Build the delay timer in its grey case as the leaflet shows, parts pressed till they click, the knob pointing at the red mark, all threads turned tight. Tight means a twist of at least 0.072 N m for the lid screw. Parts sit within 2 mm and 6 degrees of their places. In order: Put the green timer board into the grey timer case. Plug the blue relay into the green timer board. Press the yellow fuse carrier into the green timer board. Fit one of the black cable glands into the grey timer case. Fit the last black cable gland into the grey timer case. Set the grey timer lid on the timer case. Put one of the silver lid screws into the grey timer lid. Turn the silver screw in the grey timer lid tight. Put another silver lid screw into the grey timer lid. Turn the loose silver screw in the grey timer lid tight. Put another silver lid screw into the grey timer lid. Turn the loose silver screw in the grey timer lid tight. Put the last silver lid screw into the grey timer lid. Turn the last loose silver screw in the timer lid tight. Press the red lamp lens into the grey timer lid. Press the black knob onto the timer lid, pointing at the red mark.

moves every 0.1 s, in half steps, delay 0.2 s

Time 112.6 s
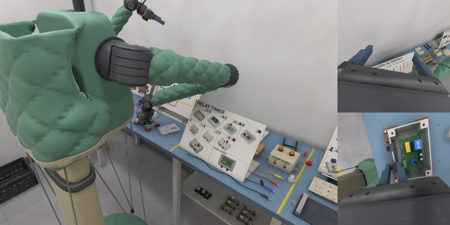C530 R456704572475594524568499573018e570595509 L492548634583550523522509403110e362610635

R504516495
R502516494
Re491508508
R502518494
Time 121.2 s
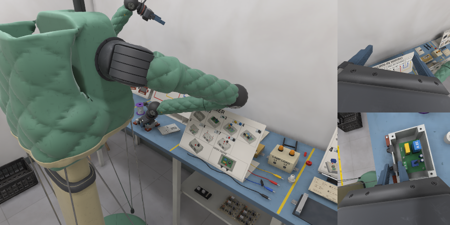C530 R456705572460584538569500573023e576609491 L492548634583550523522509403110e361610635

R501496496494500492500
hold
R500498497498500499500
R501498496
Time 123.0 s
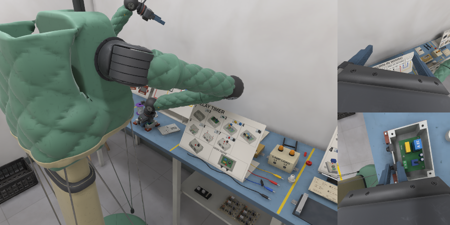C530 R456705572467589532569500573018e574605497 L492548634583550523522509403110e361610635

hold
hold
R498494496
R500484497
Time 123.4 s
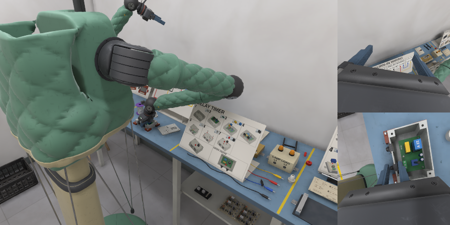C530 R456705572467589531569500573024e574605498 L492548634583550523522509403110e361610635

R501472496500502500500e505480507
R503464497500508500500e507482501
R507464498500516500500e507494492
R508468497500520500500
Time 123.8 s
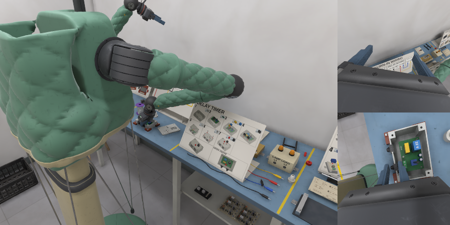C530 R456701572467589531569500572024e575603497 L492548634583550523522509403110e361610635

R508476497498520499500
R508478497498522499500
R508480497498522499540
R511478496500528500540
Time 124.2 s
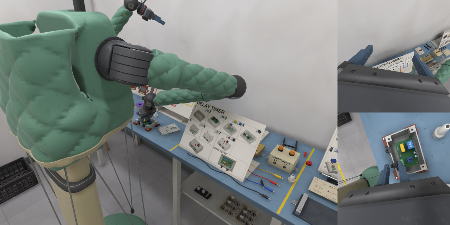C530 R458695572473590535579500561024e576605494 L492548634583550523522509403110e361610635

R514474496500534500540e500518484
R518474495498536499540
R522476496498536499540
R524482494498538499540
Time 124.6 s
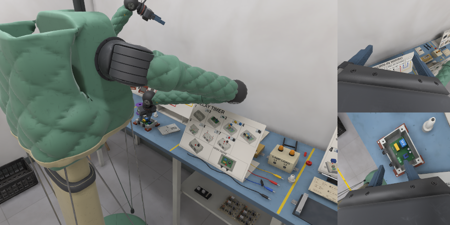C530 R461691572481590539590500543064e576609490 L492548634583550523522509403110e361610635

R525486493498538499521
R528488493498538499500e498518487
R529492491497536500500
R531496492497536500500
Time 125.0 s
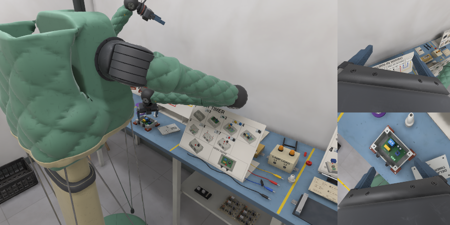C530 R466688571493591541599500517106e576614485 L492548634583550523522509403110e361610635

R532498491497536500500
R533498489498536499500
R533498489498536499500e499514486
R532498488500536500500
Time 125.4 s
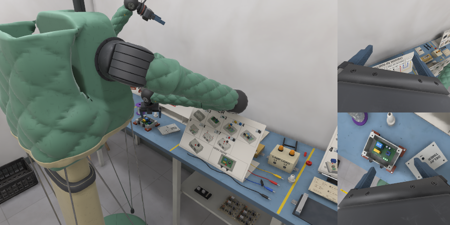C530 R473687570503592540599501490106e576619481 L492548634583550523522509403110e361610635

R533498489499536502500
R533498489497536500500
R533498489497538500500
R529500488497534500500
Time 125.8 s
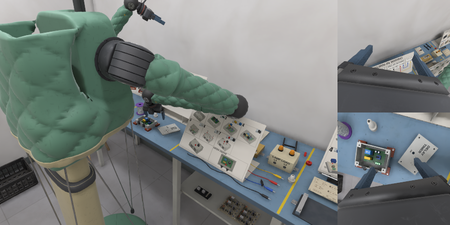C530 R480687568513592537593501464106e575623477 L492548634583550523522509403110e361610635

R525498490500526500500e498508493
R521498492500522500500e500504494
R521498492500522500500e497506495
R518498492499524502500
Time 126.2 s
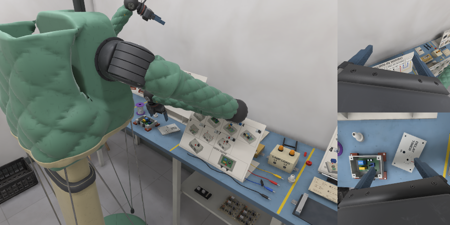C530 R486687566520593531583501444106e575626474 L492548634583550523522509403110e361610635

R518498492499524502500
R518500492499522502500
R518502492500522500500
R521504492500528500500
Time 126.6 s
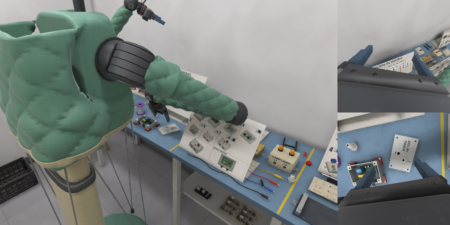C530 R490687565524593527572501431106e574628472 L492548634583550523522509403110e361610635

R522504490497530500500
R518508492499528502500
R511510494500524500500e492512501
R508512494500520500500e499494513
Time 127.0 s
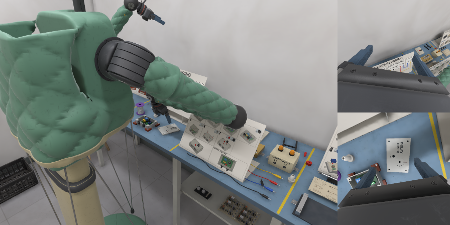C530 R494689564529594520557500418106e572632469 L492548634583550523522509403110e361610635

R505512494499520502500e506480524
R504508495499514502500e503486518
R500504497500508500500e498498509
hold
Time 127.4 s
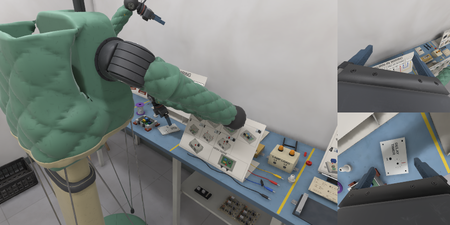C530 R496692563531594515544500410106e573630472 L492548634583550523522509403110e361610635

hold
hold
hold
hold
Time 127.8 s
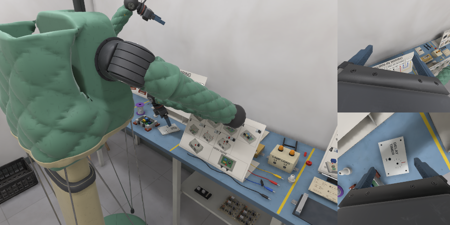C530 R495692563531594514542500409106e572631472 L492548634583550523522509403110e361610635

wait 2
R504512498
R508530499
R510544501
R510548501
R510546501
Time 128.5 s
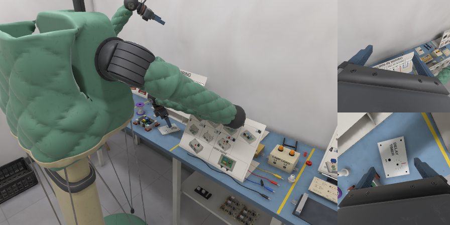C530 R497697563531594514542500409106e572632471 L492548634583550523522509403110e361610635

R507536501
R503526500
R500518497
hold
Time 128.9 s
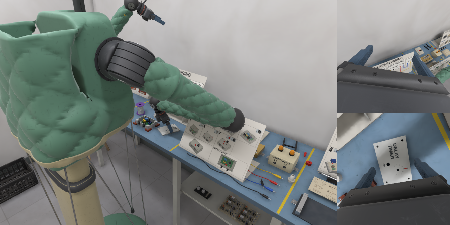C530 R498706564531594514542500409106e570635469 L492548634583550523522509403110e361610635

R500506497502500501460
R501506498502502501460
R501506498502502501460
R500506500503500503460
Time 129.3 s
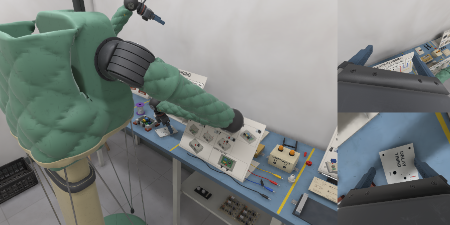C530 R498707564532594513542499409105e570635470 L492548634583550523522509403110e361610635

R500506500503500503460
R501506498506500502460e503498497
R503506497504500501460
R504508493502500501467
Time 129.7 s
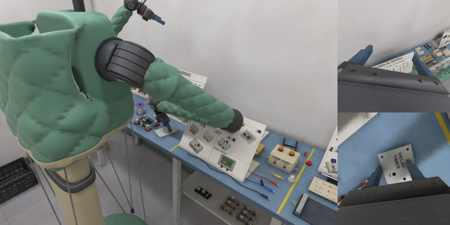C530 R498707564532594513542498409045e570635470 L492548634583550523522509403110e361610635

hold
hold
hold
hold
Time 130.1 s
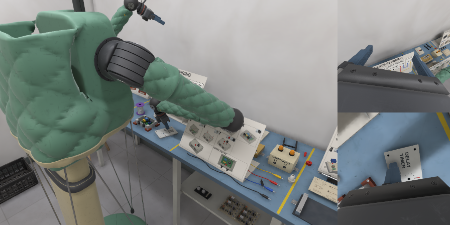C530 R498707564531594514542500409000e570635470 L492548634583550523522509403110e362610635

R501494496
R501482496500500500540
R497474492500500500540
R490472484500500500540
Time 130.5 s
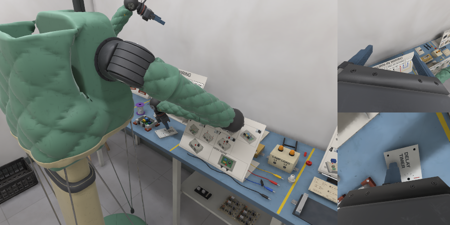C530 R498706564531594514542500409001e571634469 L492548634583550523522509403110e362610635

R486474477500500500540
R485480471501500498540
R484486470501500498540
R485486468500500500524
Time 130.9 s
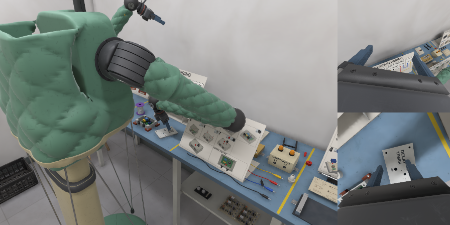C530 R496701560531594515542501409082e571634468 L492547634583550523522509403110e361610635

R488488474
R493490481e503494503
R496494489e502494507
hold
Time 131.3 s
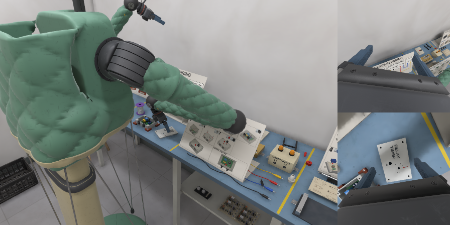C530 R493699555531594515542501409106e572634466 L492548634583550523522509403110e361610635

R498500496
hold
hold
hold
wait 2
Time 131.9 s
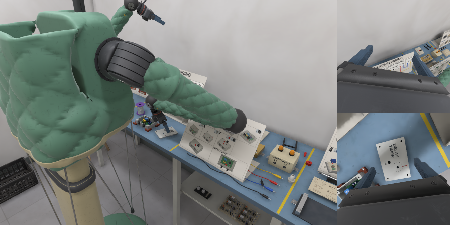C530 R493699555531594515542500409106e572634467 L492548634583550523522509403110e361610635

hold
R501512498
R501526498
R503534497
R504530498
R504526498
R501518498
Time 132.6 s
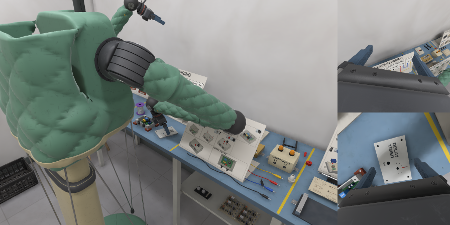C530 R493704555531594514542500409106e571636465 L492548634583550523522509403110e361610635

R498510499
hold
hold
R501496498500500500460
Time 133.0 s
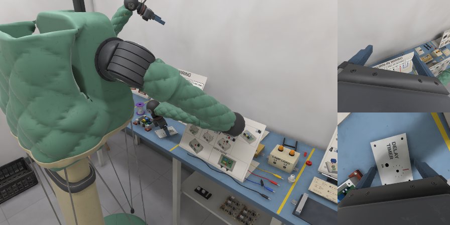C530 R494708555531594515542500409106e570637465 L492548634583550523522509403110e361610635

R501496498500500500460
R500498497500500500460
R500498497500500500490
R500498497500500500490
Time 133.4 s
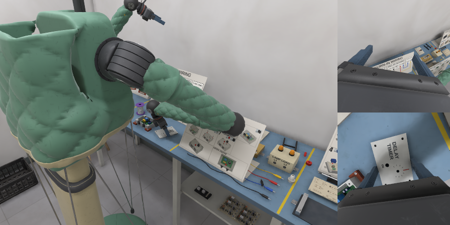C530 R494708555531594514542500409089e570637465 L492548634583550523522509403110e361610635

R500498497500500500490
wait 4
R500488497
R500478497
R500478497500498500500
R500482497500492500500
R497482500500484500500
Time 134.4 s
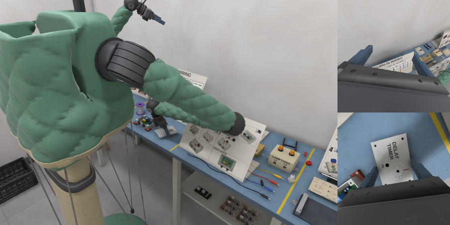C530 R494706555531594514542500409089e571636465 L492548634583550523522509403110e361610635

R497482503500474500500e518470513
R496484502500472500500
R496486502500472500500
R496488502500472500500
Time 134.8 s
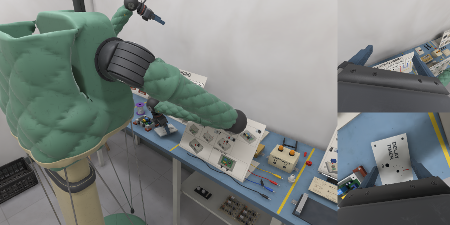C530 R494703556529594518554500416089e574631467 L492548634583550523522509403110e361610635

R496490502500470500500
R496490502500468500500
R496488502500466500500e519466506
R496488502502464501500e520460507
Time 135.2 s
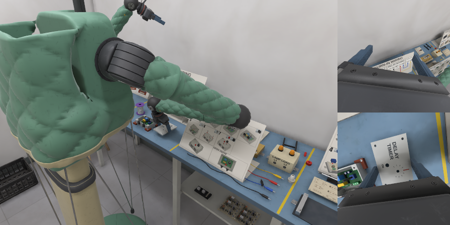C530 R493701557524594524571500429089e577627467 L492548634583550523522509403110e361610635

R496486502502462501500
R494488500500462500500
R493488502500462500500
R493488502500462500500
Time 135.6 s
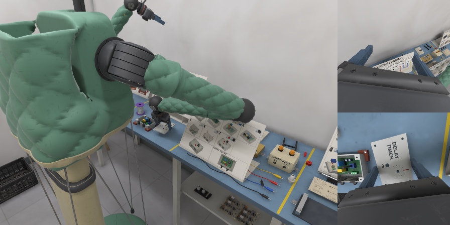C530 R492699558517594530587500451089e581619468 L492548634583550523522509403110e361610635

R493488502500464500500
R494488500502464501500e516460509
R494488500502462501500
R494488500500462500500
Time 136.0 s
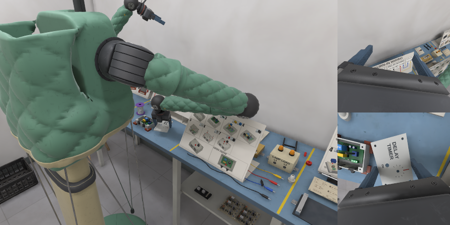C530 R490697559508594533597500476089e584612469 L492548634583550523522509403110e361610635

R493488499500464500500
R494486500500462500500
R494488500500462500500e512456516
R494488500500462500500e511452521
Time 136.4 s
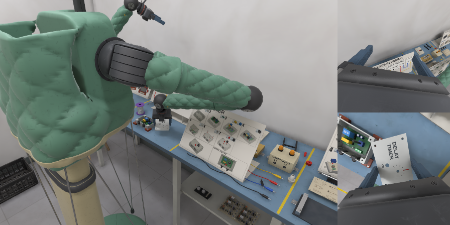C530 R489695559499594534600500504089e587605470 L492548634583550523522509403110e361610635

R493488499500464500500e508454521
R494488498499464502500
R496488499499462502500
R494488498500462500500
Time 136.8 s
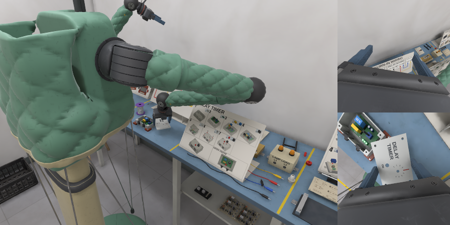C530 R488693560490594533595500531089e589595474 L492548634583550523522509403110e361610635

R494486498500462500500e503448530
R494488498500464500500
R494488498500466500500
R495490496500472500500
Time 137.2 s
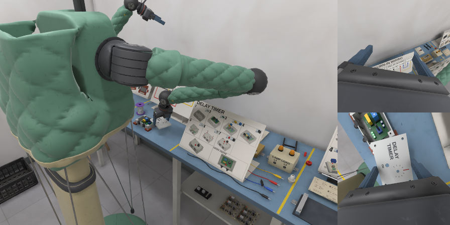C530 R487691560481594528583500556089e590586478 L492548634583550523522509403110e361610635

R498492499500478500500
R498496496500486500500
R500494497500490500500
Re495488514
